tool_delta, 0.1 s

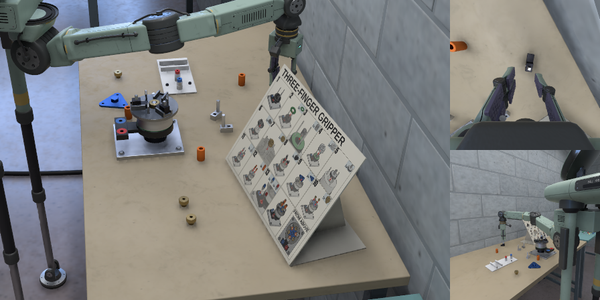R 193 1050 1828, 0 100 0, 88 0 -48, 38. Base. Camera 1139, 1 58 81, 100 -3 0

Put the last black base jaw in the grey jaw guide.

R504506512500500511500 B500500500
